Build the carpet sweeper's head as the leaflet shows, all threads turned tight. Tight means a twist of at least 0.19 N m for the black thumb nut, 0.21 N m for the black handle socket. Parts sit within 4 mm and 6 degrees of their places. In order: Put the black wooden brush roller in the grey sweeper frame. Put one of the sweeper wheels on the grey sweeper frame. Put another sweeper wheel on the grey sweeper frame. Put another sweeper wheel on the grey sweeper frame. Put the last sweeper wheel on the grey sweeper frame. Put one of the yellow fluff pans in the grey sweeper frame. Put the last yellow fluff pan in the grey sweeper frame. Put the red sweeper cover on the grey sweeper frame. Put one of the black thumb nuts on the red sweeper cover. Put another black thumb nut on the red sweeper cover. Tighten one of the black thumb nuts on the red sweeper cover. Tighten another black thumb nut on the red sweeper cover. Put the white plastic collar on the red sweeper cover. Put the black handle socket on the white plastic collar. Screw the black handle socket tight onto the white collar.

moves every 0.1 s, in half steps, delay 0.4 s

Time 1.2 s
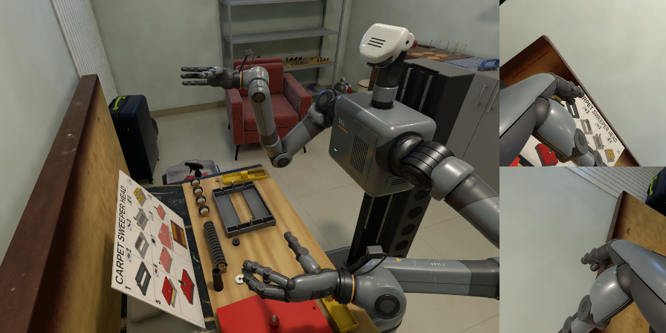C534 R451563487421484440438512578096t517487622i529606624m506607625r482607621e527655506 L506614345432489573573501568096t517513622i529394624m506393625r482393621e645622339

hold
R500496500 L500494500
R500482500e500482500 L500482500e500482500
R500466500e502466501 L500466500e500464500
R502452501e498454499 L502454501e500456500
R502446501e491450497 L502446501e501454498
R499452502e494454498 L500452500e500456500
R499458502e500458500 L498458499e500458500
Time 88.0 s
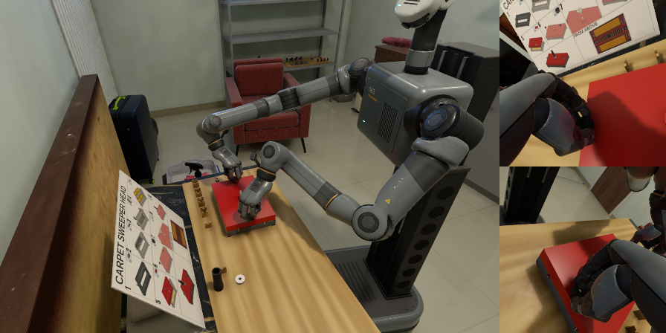C534 R478665480500600499575500434016t516529624i525563625m506561625r487540564e537604528 L495664427500600500567500574016t517469623i525436624m506437624r487460564e577635385

Rt503513497i499492497r500501497 Lr500499497
R502500500500530500500 L502500498500530498500
R500500500500578500500 L502500498500578498500e526484419
R502498500500608500500r500501498 L502500498500608500500r500499498
R502498500500618500500t502514496i499491498 L504502501502618500500
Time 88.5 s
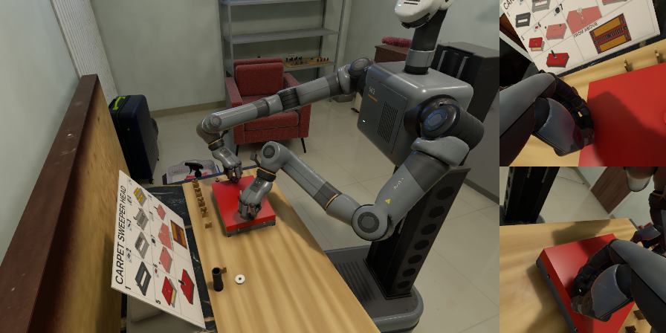C534 R478665480500600499575500434016t516529624i525563626m506561625r487541560e537604528 L495664427500600500567500574015t517468623i525436624m506437624r487460560e577635385

R502500498500616500500t502516495i499490497m500494497r500501499 L502502500502616500500e523448403
R503500496498610502500t503517495i499489497e571534563 L502502500502612500500
R503500496498606502500e568546536 L502502500502608498500
R503498496498606502500i499490497 L502502500502606498500
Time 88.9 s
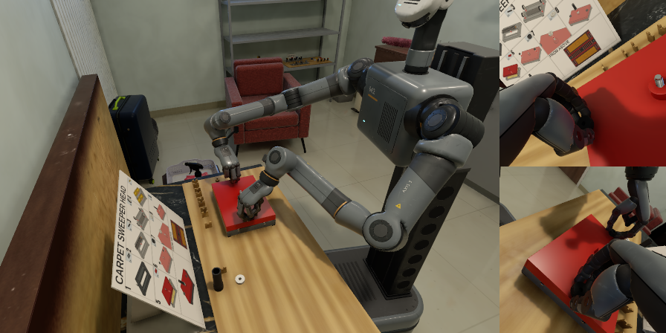C534 R478665480500600501526501403016t516529624i525563625m506560625r487542557e548610547 L496664427500600499597500525015t517468623i525436624m506437624r487458557e583630366

R503498494498604502500 L502502500502602500500
R501498494500600502500 L502502500500600500500e456450497
R501498494500600502500 L502502500500598498500
R499498494500606502500 L502502500500604498500
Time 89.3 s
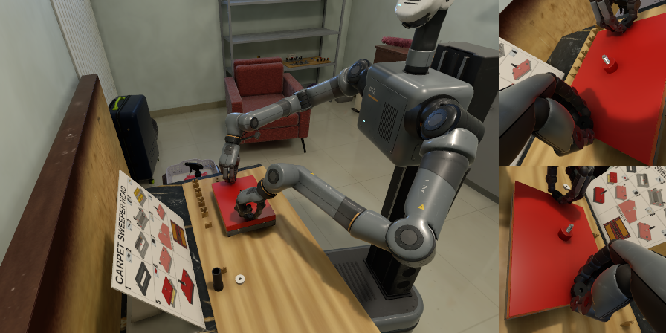C534 R479665480501600501447501415016t516529624i525562625m506560624r486543556e561618556 L496664427500600499584500446015t516469623i525437624m506437624r486458556e581615352

R499498494500612500500 L502502500500612498500
R499498494500616500500 L502502502500618498500
R499498494502618500500t504516496i499491497 L500502502500618498500t502488497i500505499m500504499r500499500
R499498494502598500500t502507498i500496499m500497499 L502502502500598498500t501494499i500502500m500502500
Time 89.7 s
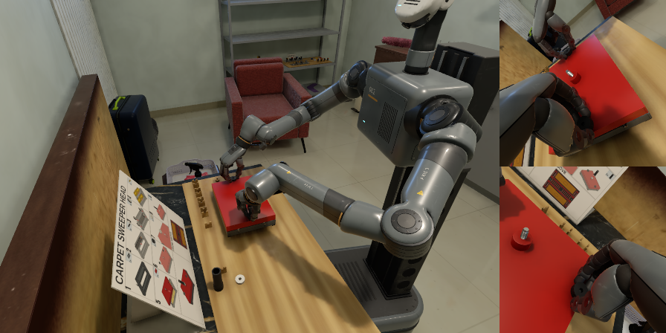C534 R479665480501600500403501475016t516529624i525562625m506560624r486543556e566630547 L496664427499600499525499403015t516469623i525437624m506437624r486458556e571606354

R499498494502568500500t500499500i500501500m500501500 L502502502500568498500t499500500i500500499m500499500r500501500
R501498494502506500500 L502502502498508500500t499501500i500499500m500498500r500501500
R503498496502438500500t500498500i500501500m500501500e513494560 L502502502498440500500t499501500i500498500m500497500
R503498496500402500500t500498500i500502500m500501500 L502500500498402500500t499501499i500498500m500497500
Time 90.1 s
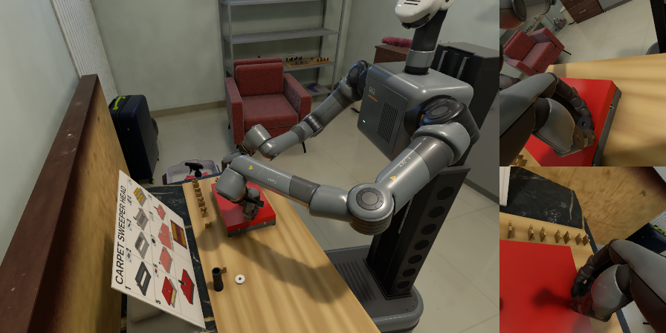C534 R478665480501600499412501547016t516529624i525562625m506560624r486543556e564636530 L496665427498600500452500412015t517469623i525437624m506437624r486458556e559604367

R504500499500392500500t500496500i500503500m500503500 L504500499500392500500e568512413
R502500498500392500500t501497500i500505499m500507499r500498504 L502500498500390500500
R502500498498396500500m500507499r500499505 L502500498500392500500
R502500500498398500500t501500500i500502499r500500506 L502500500500398500500t501501500i500499500m500499500r500501503e567532460
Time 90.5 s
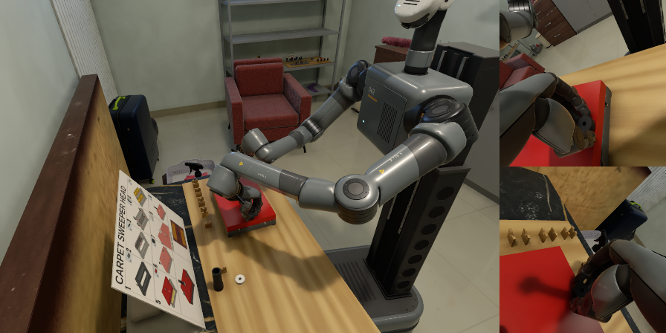C534 R478665479501600500411500545020t515527624i525565626m506563625r486543556e564635533 L496665427499600500454500411021t516472623i525435624m506435624r487458556e561605365

R500498502498400500500i500499500m500500501r500499506 L502500502502400502500t501501501r500501504
R499498504498400500500 L501500504502398502500i500499501r500501505e553558498
R499500504498400500500m500498500r500499503 L500498502500398502500t500501501i500499501m500499501r500501505
R497500504498398500500 L500498502500396502500r500501505
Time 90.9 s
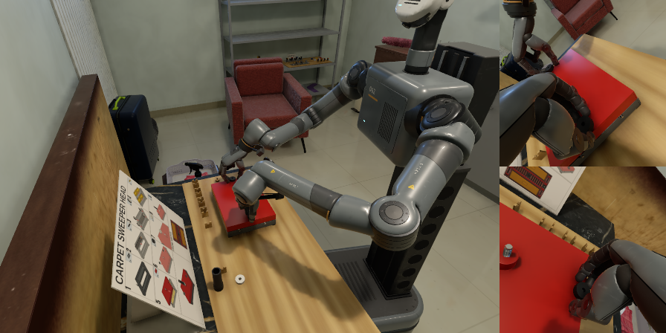C534 R479665479501600501405501467029t516524624i526570625m506570624r487541560e566627550 L496665427500600499531499405022t516473622i525434624m506434624r487458556e575608352

R498500502498394498500r500500501 L498498502500392502500i500499500r500500504
R498500502500392498500 L498500500500390502500m500499500
R498500500500390498500 L496500499498388502500t501501500r500500502
R500500500500390498500t500505500i500495500m500496500 L498498500498388502500t501495500i500505500m500505500
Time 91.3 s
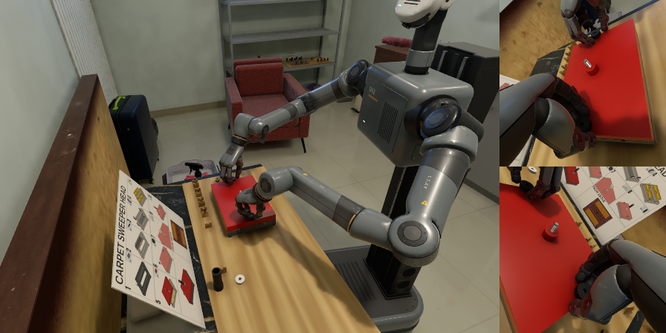C534 R479665479499600500453500412028t516524624i525569625m506569625r487540566e558615555 L496665427501600500587499451025t516474623i525432625m506432624r487460563e584621355

R500500500500390498500t500506500 L498498500498390502500
R502498500500408498500t500506500i499494500m500495500 L500498500498406502500i500505500m500505500e468516590
R502498500502448498500t500501500i499494500m500495500 L502498500496448501500t500499500i500505500m500501500
Ri499494500m500495500 L502498500498482500500t500497499i500502499m500504498
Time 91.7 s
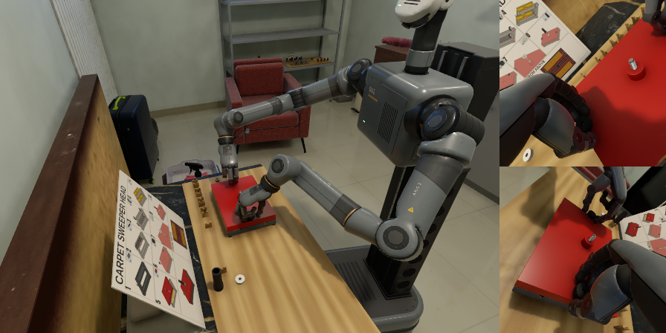C534 R479665480499600500521500402028t516524624i525569625m506568624r487540566e547610546 L496665427501600501598499520026t516475623i525432625m506431625r487460566e583631367

Rt500503499i500498500m500499500 Lt501491497i500504498m500507497r500500498
Rt500511497i500497498m500498498r500500499 Lt501485496i500506498m500509497r500500497
Rt501517495i500495497m500496497r500500497 Lt501488497i500505499m500507498
R500500498500518500500t501519494i499493497m500493497 L500498498498518500500t501491498i500504499m500506498r500500497
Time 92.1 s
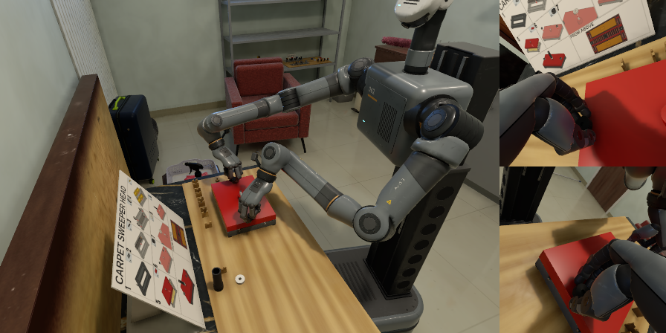C534 R478665480500600499575499434018t517528624i525562625m506563625r487540566e537604529 L495665427500600501567499574018t517471624i525437625m506435625r487460567e577635385

R502498498500562500500t501517495r500500497 L500498498500564500500r500500497
R502498498500600500500r500500497 L502498498500602500500r500500497
R502498498500616500500r500500497 L502498498500616502500t500489497m500506497r500500497e531462392
R500498498500616500500r500500497 L502498498500616500500t500487496i500505498m500507497r500500497
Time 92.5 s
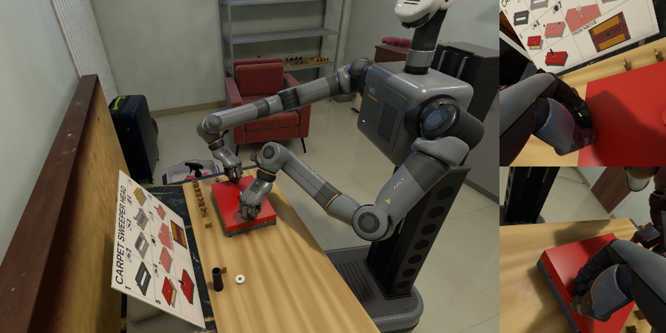C534 R478665480500600500574500433016t517530624i525561624m506563624r487540565e537605530 L496665428501600501568499573016t517469623i525438624m506436625r487460564e578635383

R500498498500610500500 L502498498502610500500t500486495i500506498
R500498500500606502500t503516496m500492497r500501497 L500498498502604500500m500508497r500499498
R500498500500604502500 L500498498502602500500t500487496
R500498500500602502500 L498498498502602500500r500499499
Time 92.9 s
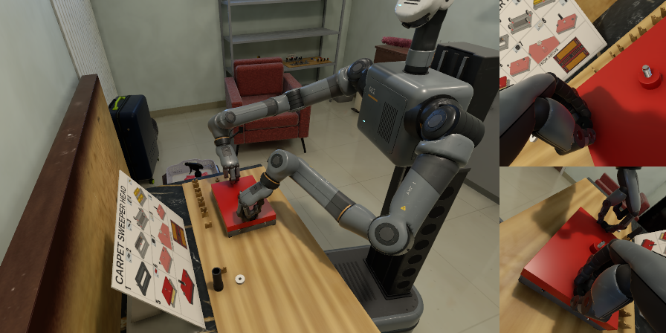C534 R479665479500600501511501401015t516530623i525561624m506563624r487540561e551612549 L496665427500600499600500510016t518469623i525438624m506436625r487460560e584628363

R498498498500600502500r500501499 L498498498502602498500
R498498498500600502500 L499500496500600498500r500499499
R498498500500604502500 L498498498500602498500
R496498499502610500500 L498498500502608498500
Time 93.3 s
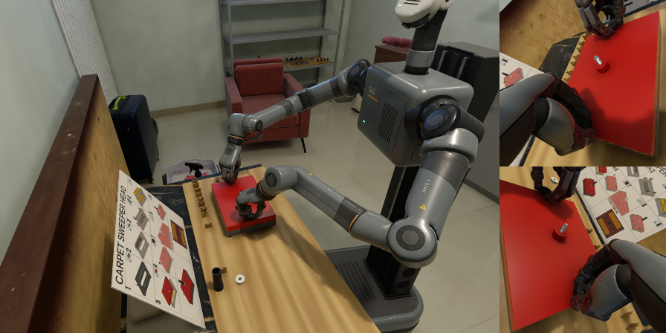C534 R479665479501600500437501422015t517531624i525561624m506564624r487541558e562618557 L496665427500600499577500437015t518469623i525438624m506436625r487459558e581614352

R496498499502616500500 L498498500502616498500
R496498501504618501500 L498498502502618498500
R498498500504608501500t501510497i500495499m500495498 L500498502500608498500t499492498i500503499m500505498
R500498500504582501500t500502500i500499500m500499500 L499498504500582498500t500499500i500501500m500501500
